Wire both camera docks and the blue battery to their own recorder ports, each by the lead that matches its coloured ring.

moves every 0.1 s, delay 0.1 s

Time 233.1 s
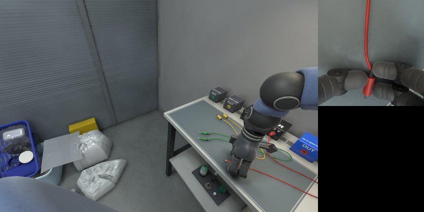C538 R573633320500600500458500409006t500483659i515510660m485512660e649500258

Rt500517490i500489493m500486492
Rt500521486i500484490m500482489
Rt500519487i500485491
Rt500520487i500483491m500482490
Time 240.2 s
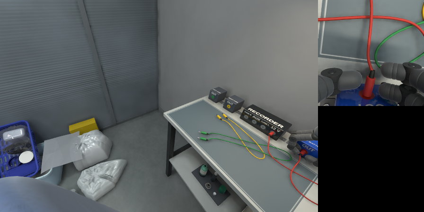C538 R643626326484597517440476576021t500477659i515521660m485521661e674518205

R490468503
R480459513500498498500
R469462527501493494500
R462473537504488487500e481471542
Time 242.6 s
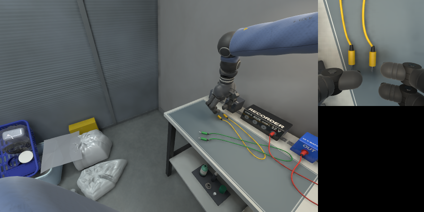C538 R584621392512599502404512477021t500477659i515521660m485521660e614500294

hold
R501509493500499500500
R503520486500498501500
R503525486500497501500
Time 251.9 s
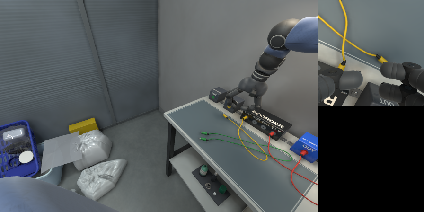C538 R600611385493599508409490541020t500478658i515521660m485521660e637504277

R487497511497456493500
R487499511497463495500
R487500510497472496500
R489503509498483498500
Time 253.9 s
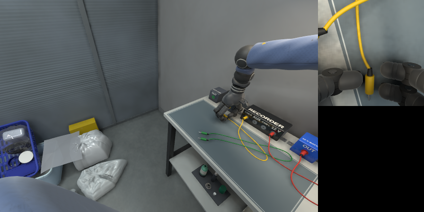C538 R595633389500600500403500475020t500478658i515521660m485521660e626509290

R499499499t500504500i500495500m500496500
R499500499t500505500m500495500
Ri500495499m500495500
Rt500503500i500495499m500495500
R498499500t500503500i500495500m500495500
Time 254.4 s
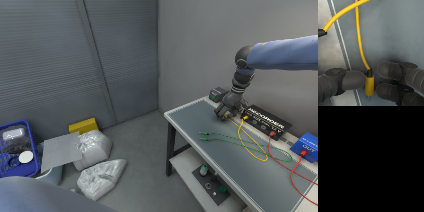C538 R595634389500600500403500475011t500482658i515516660m485516660e626509290

Rt500503500i500495500m500495500
Rt500499500i500495500m500495500
Ri500495500m500501500
Rt500503498i500498499m500497498
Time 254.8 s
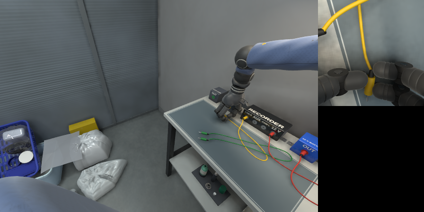C538 R594633389500600500403500475005t500483659i515510660m485512660e626509290

Rt500513493i500493495m500491495
Rt500520488i500488491m500485491
Rt500515492i500490494m500488494
Rt500515491i500489493m500487493
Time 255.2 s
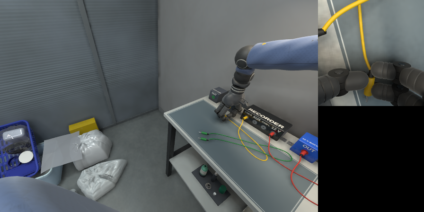C538 R594634389500600500403500475002t500486658i515509659m485511659e626509290

hold
R499498500i500488493
R499492500
R499483500500501500500
R496472500501508500500
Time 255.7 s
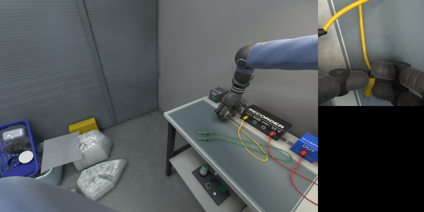C538 R594632389500600500403500475002t500486658i515509659m485511660e626508289

R493465501502517501500
R491469502503529504500e509498491
R489479504503539506500t500517489i500486492m500485492
R486490507503544508500t500519488i500485491m500483491
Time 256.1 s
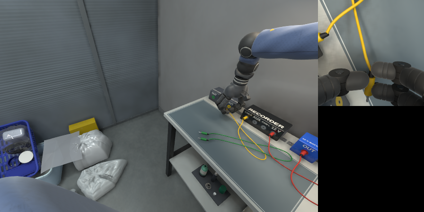C538 R592619390497600504400497505002t500486658i515509660m485511660e630506285

R485497509502544508500t500521485i500483489m500481489
R490505510501542509500
R494511511501540509500t500521485i500482489e515532500
R502516510501532507500
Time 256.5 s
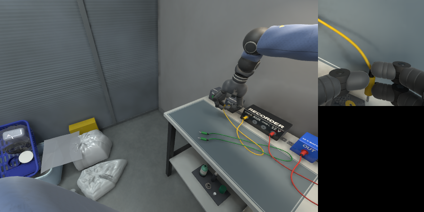C538 R587620394490599511423485562001t500486658i515509660m485512660e637518284

R506515509500522505500
R507513507500511503500
R505509505
R502504503501500500500
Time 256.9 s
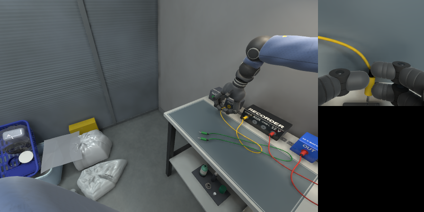C538 R590626397487598514444481581001t500486658i515509660m485511660e639525284

hold
hold
hold
R503499502500501500500
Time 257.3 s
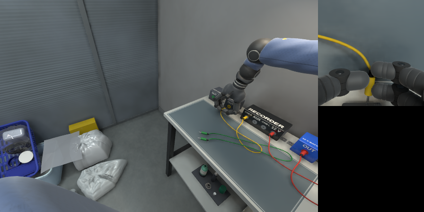C538 R590627398487598515444481580001t500486658i515509660m485511660e639525284

R507499505
R508499506500501501500
R507498505
R506498504
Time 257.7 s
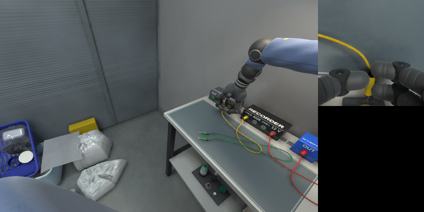C538 R594627400486598515445480581001t500486658i515509660m485511660e639526285

R505498504
R504499503
R504499503
hold
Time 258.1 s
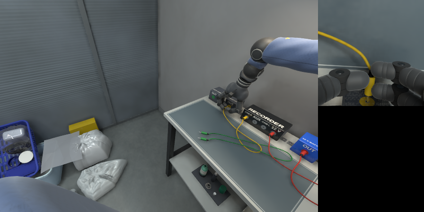C538 R596627402486598515445480581001t500486658i515509660m485511660e639526285

hold
hold
R502499502
R504499503
R506498504
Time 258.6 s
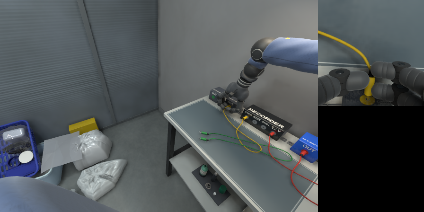C538 R597627402486598515445480581001t500486658i515509660m485511660e639527285

R507498504
R508499505
R509499505
R508498505
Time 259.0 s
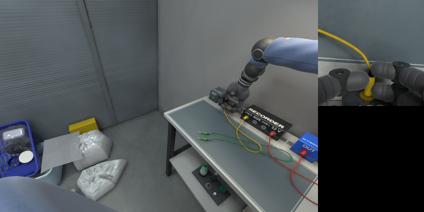C538 R599627403486598515445480581001t500486658i515509660m485511660e639527286

Re497497502
hold
hold
R502498501
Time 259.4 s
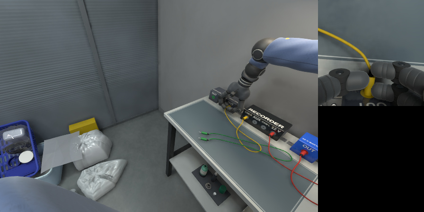C538 R599627404486598515445480581001t500486658i515509660m485511660e638526286

R499498499
R498498499
hold
hold
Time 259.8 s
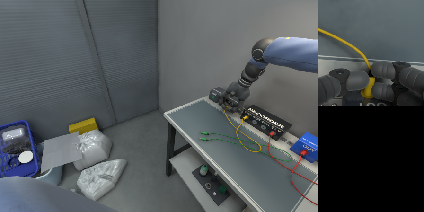C538 R598627403486598515445480581001t500486658i515509660m485511660e638526285

Rt500519487i500485490m500483490
R500498500t500509494i500495495m500493495
Rt500496499i500507499m500505499
Rt500492500i500512500m500509500
Rt500491500i500512500m500510500
R499499500t500494501i500507501m500509501
Rm500506500
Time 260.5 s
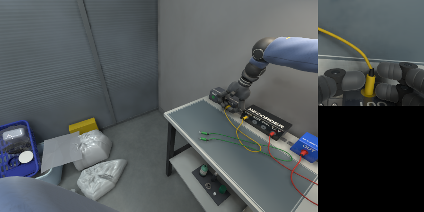C538 R599626403486598515445480581019t500478658i515520660m485520660e638526285

Rm500504500
hold
R499497499t500501500m500501500
R498490498m500499500
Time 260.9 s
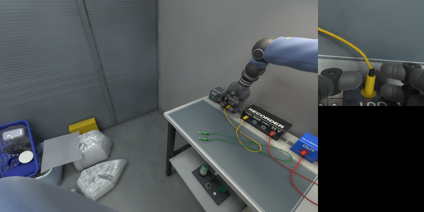C538 R599626403486598515445480581023t500477659i515521660m485525660e638526285

R496482494m500498500
R487471484500499500500m500497500
R477464474500497499500m500497500e502469485
R467467467502490496500e499458482
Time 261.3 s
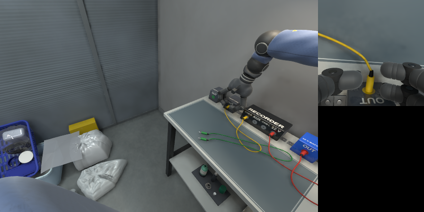C538 R594616397486598515444480580021t500478659i515521660m485522660e639518281

R461477464504481493500e498463483
R462488466509472488500e500470483
R468494471514467482500
R473497476518464478500
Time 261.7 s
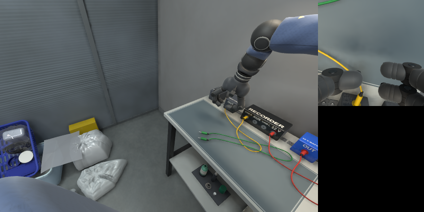C538 R580610384497597525416484552020t500478659i515521660m485521660e639503273

R474499478519463477500e505487485
R475500478514461478500e503491490
R475501478507459478500e498489494
R474502480498458481500e491486500
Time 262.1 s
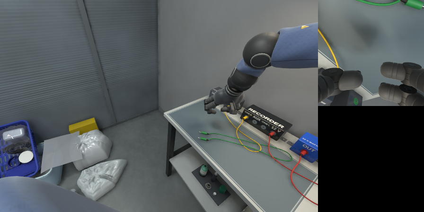C538 R570610376507589546401510497020t500478659i515521660m485521660e639496269

R474505480489458485500e487487505
R477504483479459490500e480488513
R479506486472461494500e472492523
R481507489470463498500e465495531
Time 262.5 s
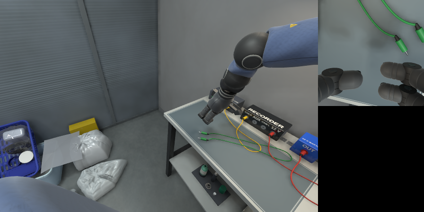C538 R560612368500597524422515439020t500478659i515521660m485521660e630490274

R481509490471464500500e458497536
R484512491478470501500e463500532
R486514492486476501500
R492513494493485501500
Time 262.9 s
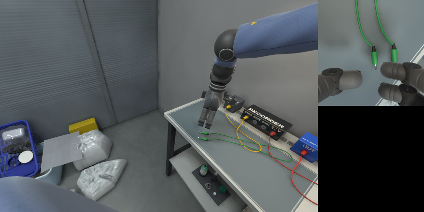C538 R554618363496600492457491410020t500478659i515521660m485521660e617489285

R495512497497493501500
R498507498
R499502499
hold
